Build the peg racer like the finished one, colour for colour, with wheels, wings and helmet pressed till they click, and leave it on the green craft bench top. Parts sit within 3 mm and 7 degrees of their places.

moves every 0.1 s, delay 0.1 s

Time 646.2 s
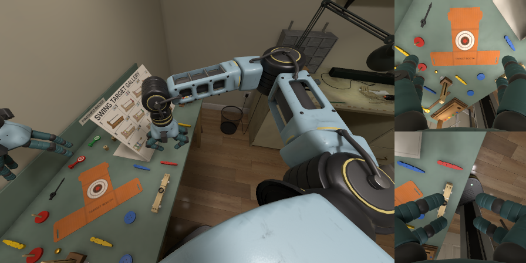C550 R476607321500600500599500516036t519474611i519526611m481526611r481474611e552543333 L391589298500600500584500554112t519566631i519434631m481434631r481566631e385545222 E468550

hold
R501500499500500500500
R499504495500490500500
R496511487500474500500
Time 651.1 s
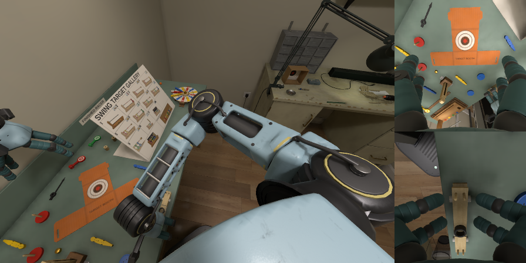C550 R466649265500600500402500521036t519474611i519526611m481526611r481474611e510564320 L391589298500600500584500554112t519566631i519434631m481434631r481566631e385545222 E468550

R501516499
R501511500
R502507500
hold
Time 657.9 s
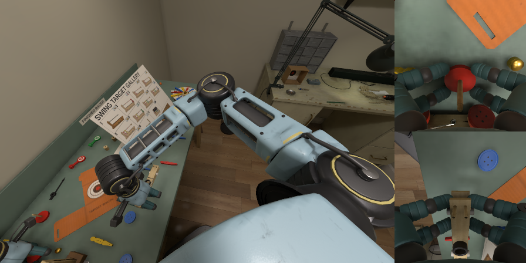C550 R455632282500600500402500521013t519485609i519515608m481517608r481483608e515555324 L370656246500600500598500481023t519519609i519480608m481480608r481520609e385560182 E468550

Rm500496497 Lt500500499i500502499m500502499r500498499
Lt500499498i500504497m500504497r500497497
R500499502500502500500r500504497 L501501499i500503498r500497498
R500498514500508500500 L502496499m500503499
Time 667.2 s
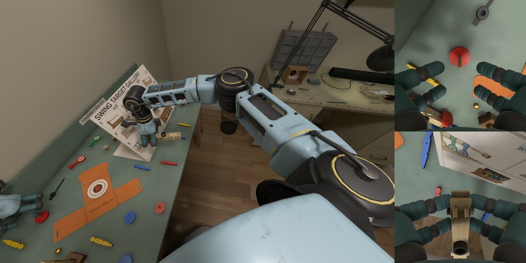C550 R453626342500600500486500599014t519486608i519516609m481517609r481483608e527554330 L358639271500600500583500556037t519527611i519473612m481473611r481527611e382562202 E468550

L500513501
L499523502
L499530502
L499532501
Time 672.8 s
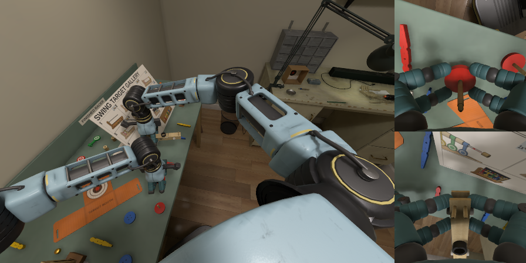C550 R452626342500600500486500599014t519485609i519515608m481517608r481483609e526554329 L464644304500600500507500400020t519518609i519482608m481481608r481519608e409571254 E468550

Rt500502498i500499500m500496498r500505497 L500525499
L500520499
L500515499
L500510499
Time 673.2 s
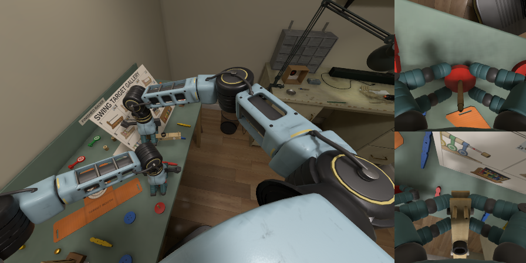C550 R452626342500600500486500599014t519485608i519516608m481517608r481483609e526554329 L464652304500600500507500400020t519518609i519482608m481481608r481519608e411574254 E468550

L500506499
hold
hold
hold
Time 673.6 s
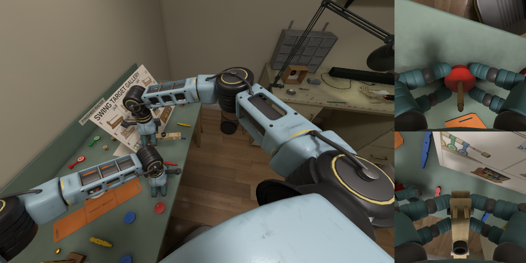C550 R452626342500600500486500599014t519486608i519516608m481517609r481483609e526554329 L464655305500600500507500400020t519518609i519482608m481481608r481519608e412576254 E468550

hold
R508498502502509500500t500502499i500496499m500494497r500507496 Lt500499499i500501500m500501500r500499500
R517498505504519500500t500503498i500495497m500492495r500509494 Lt500499500i500500501m500499500r500499500
R526497509506529500500 Lt500502500i500498500m500498500r500502500
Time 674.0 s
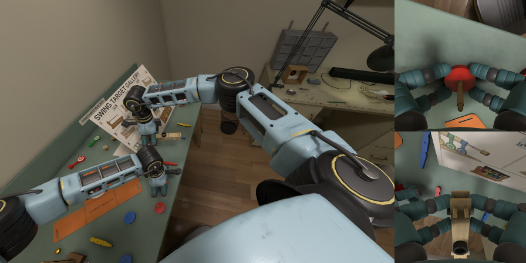C550 R454625343500600501491499600013t519486608i519515608m481517609r481483608e527554329 L464655305500600500507500400020t519518608i519482608m481481608r481519608e412576254 E468550

R531497510506535499500i500495497 L501498499t500505500i500496499m500496500r500504500
R533496511507539498500e522490505 L501492499t500508502i500493501m500494502r500507502e500501500
R534496512507540497500r500508495e519490504 L500484499500499501500t500507502m500494502r500507502e497490502
R534496512507541497500e517491503 L500471499499497500500i500496502m500496502r500504502e495485503
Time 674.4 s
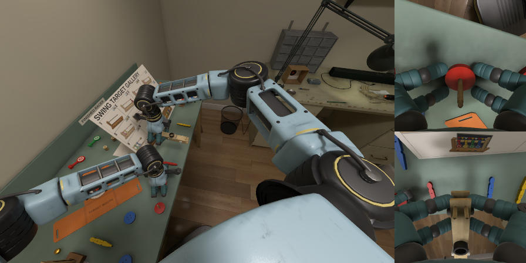C550 R463625346503600508530492595013t519486608i519515608m481517608r481484608e534551332 L464654305500600500507500400031t519524610i519477609m481476609r481524609e411575254 E468550

R534496512506541496500 L499461497497493500500
R534496512506541495500 L497455490492479498500
R534496513505541494500 L493453481487465497500
R533496512505541493500 L489453474483454494500
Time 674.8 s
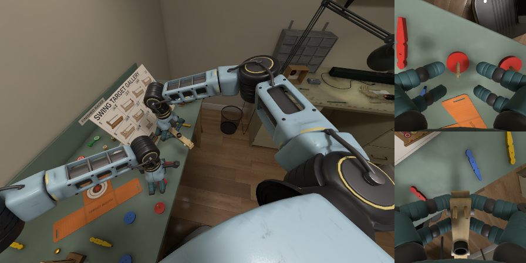C550 R475623351511599512569484571013t519486608i519515608m481517608r481484608e541548333 L463642303502600496521495402036t519526611i519474610m481474611r481526611e409570254 E468550

R533495512504541493500 L485453473482449491500
R534495510504541493500 L484452486483448488500
R534494509503541492500 L484451503484447486500
R535493507502541492500 L487453521486447484500
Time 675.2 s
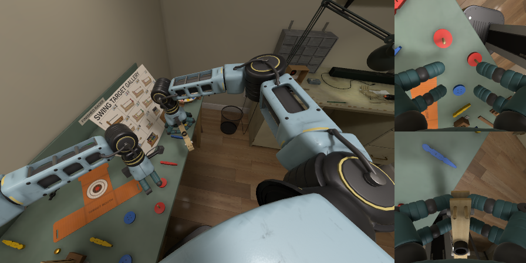C550 R486622355523597508592476532013t519486608i519515608m481517608r481484608e545548333 L459626296519597483567475430036t519526611i519474610m481474611r481526611e401567248 E468550

R535492504501540492500 L489457533488447482500
R535490499500540492500 L491462541492447480500
R532488492499540492500e512496500 L493466545495447479500
R525485484498541492500 L495470548499447479500
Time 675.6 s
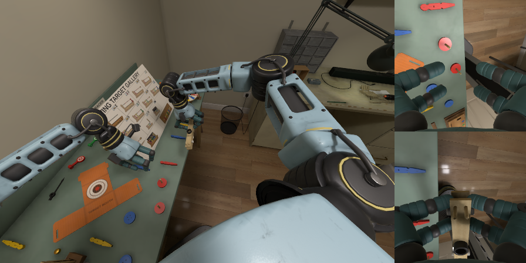C550 R498620356532595496594467488013t519486608i519515608m481517608r481484608e549547333 L457612307547588491586453483036t519526611i519474610m481474611r481526611e397566244 E468550

R517484476497541492500 L497473548502448480500
R507485471496541493500 L497477545504452482500
R498487468495541493500 L498481539506459484500
R490489468494541494500 L499487526505472489500
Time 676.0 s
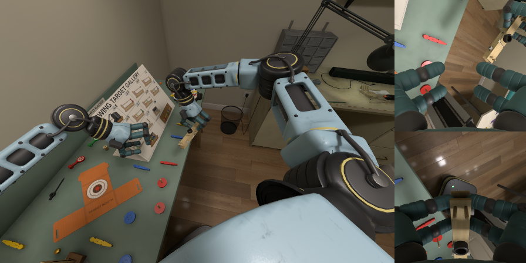C550 R503615349533591477576460448013t519486608i519515608m481517608r481484608e553546333 L456603323561576523571435528036t519526611i519474610m481474611r481526611e395567240 E468550

R485491470494538495500
R487494479495528496500
R492496487
R497498494
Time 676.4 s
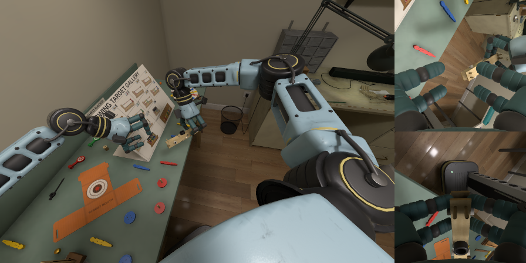C550 R499612340526588461548453426013t519486608i519515608m481517608r481484608e554547333 L456601329560571537560429537036t519526611i519474610m481474611r481526611e393568238 E468550

hold
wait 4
R499500498
hold
hold
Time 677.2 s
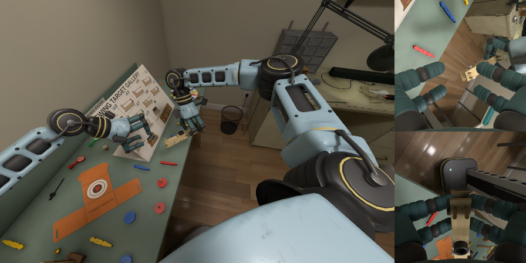C550 R498612340526587459546452425013t519486608i519515608m481517608r481484608e554547333 L455601329560571537560429537036t519526611i519474610m481474611r481526611e393568237 E468550

hold
R493497490498513499500t500502499m500491494
R485496482496526499500
R479495476494536498500e504501500
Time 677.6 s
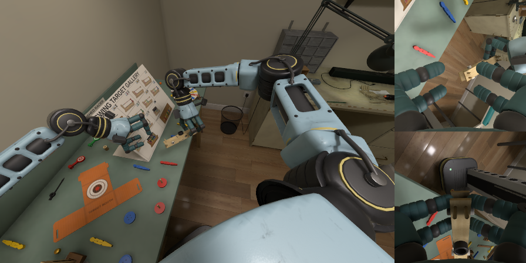C550 R498612339525587458544451424013t519486608i519515608m481517608r481484608e554547333 L456601329560571537560429537036t519526611i519474610m481474611r481526611e393568237 E468550

R476495475493540498500
R475496474492541499500
R475496474492541500500
R475496474492541501500
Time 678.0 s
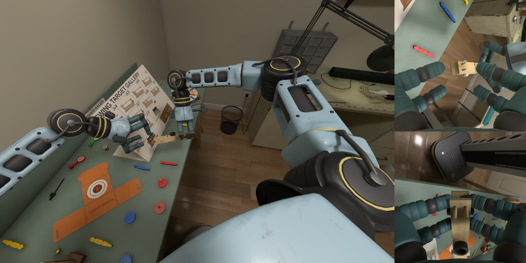C550 R490611331506584446509445417013t519486608i519515608m481516608r481484608e556548333 L456601329560571537560429537036t519526611i519474610m481474611r481526611e393568237 E468550

R475496474492541502500
R475496474492542503500
R475496474493542504500
R475496474493542505500
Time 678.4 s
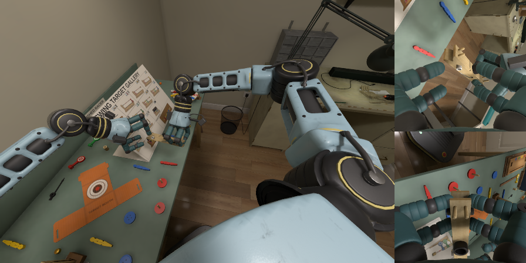C550 R481610323479579442472439426013t519486608i519515608m481516608r481484608e564549332 L455601329560571537560429537036t519526611i519474610m481474611r481526611e393568237 E468550

R475496474494541505500
R477496475495538506500e519495493
R480496478496532505500
R487496484497522505500
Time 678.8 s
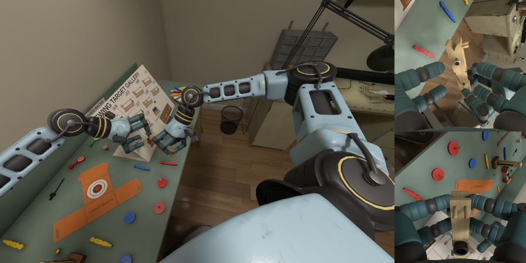C550 R472610315451574454446433449013t519486608i519515608m481516608r481484608e572549329 L455601329560571537560429537036t519526611i519474610m481474611r481526611e393569238 E468550

R493497490498512503500
hold
R499499498
hold
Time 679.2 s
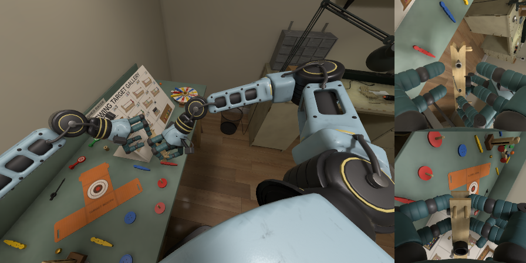C550 R469609312440571462440430462013t519486608i519515608m481516608r481484608e575548329 L455602329560571537560429537036t519526611i519474610m481474611r481526611e393569238 E468550

hold
L504505501499499499500
L507511504499498498500
L511516506
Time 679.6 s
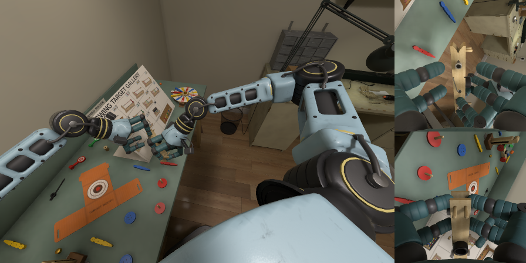C550 R468609312440571462440429463013t519486608i519515608m481516608r481484608e575548329 L456603329561570537559429538036t519526611i519474610m481474611r481526611e394569238 E468550

L513516507499498499500
L512513506
L509510504
L507507502
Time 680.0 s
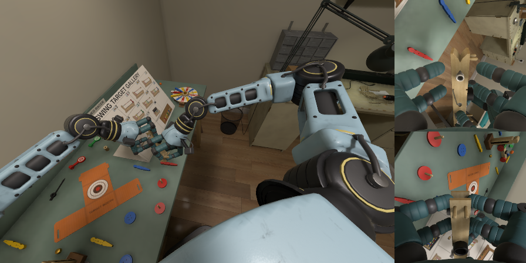C550 R468609312440571462440429463013t519486608i519515608m481516608r481484608e575548328 L460608332561570537558429540036t519526611i519474610m481474611r481526611e396571240 E468550

L505506502
hold
hold
L501500499
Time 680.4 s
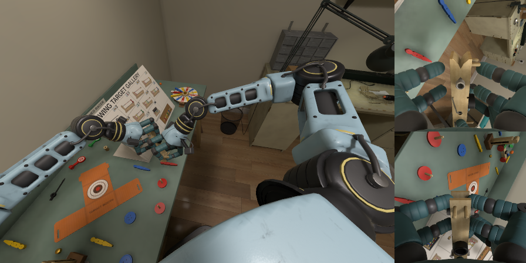C550 R468609312440571462440429463013t519486608i519515608m481516608r481484608e575548328 L461610333561570537558429540036t519526611i519474610m481474611r481526611e398572242 E468550

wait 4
L500499498
hold
hold
hold
Lt500497498i500504498m500503498r500497498
hold
Lt500496499i500504499m500503499r500497499
Lt500495500i500505500m500504500r500495500
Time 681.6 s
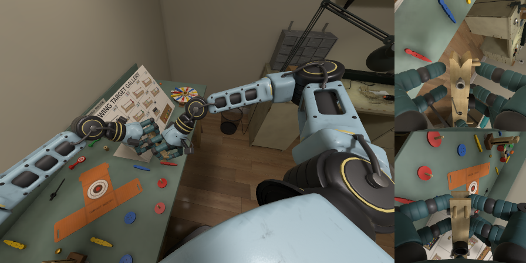C550 R468609312440571462440429463013t519486608i519515608m481516608r481484608e575548328 L461610333561570537558429540032t519524609i519476609m481475610r481525610e398572242 E468550

Lt500495500i500505500m500505500r500495500
Lt500495500i500505500m500505500r500495500
Lt500495500i500505500m500505500r500495500
Lt500495500i500505500m500505500r500495500
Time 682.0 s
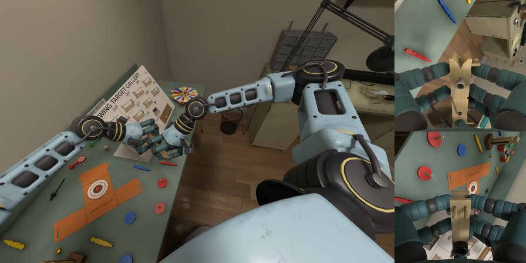C550 R468609312440571462440429463013t519486608i519515608m481516608r481484608e575548328 L461610333561570537558429540021t519519609i519482609m481480609r481520609e398572242 E468550

Lt500501500i500499500m500505500r500495500
Lt500499499i500502499m500502499r500498499
Lt500496497i500506496m500505496r500496496
Lt500493496i500509494m500508494r500493494
Li500509494r500492494
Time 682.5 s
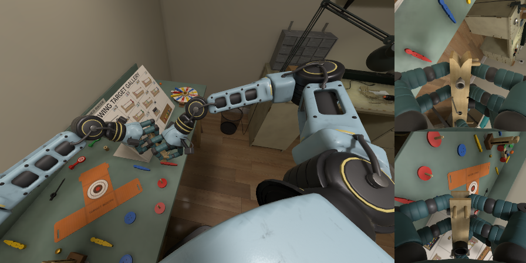C550 R468609312440571462440429463013t519486608i519515608m481516608r481484608e575548328 L461610333561570537558429540018t519517609i519483609m481483610r481517610e398572242 E468550

hold
Li500508495
Lr500493496
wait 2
Rt500501500i500497498m500496497r500504498
Rt500501500i500501500m500499500r500499500
Rt500498500i500502500m500502500r500498500
Rt500495500i500504500m500504500r500496500
Rt500489501i500510501m500509501r500491501
Rt500490501m500509502r500492502
Rt500494501i500507501m500505501r500495501
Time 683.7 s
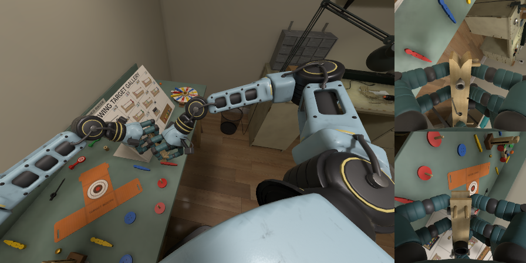C550 R468609312440571462440429462023t519480609i519519609m481521609r481479609e575548328 L461610333561570537558429540016t519516609i519484609m481483609r481516609e398572242 E468550

Rt500498501i500503501r500498501
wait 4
R502497500
R506493502
R512485506501499499500
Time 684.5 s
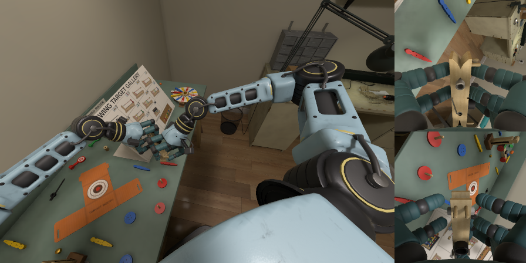C550 R469609312440571462440429463035t519474610i519526610m481526610r481474610e575548328 L461610333561570537558429540016t519516609i519484609m481483609r481516609e398572242 E468550

R519477510502497498500
R529468513506491492500
R540460513512482485500
R551455511518475478500 L498502497497500504500
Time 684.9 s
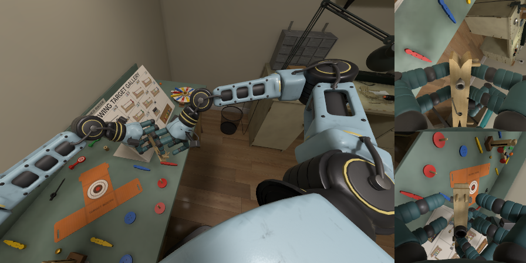C550 R474603315443573462439432459035t519474610i519526610m481526610r481474610e580547326 L461610333561570537558429540016t519516609i519484609m481483609r481516609e398572242 E468550

R558453507524470475500 L494508494493501511500
R562453505527468475500 L489515490488501520500
R564454503530468477500 L486521487484501528500
R561458502529470480500 L484524486481500533500
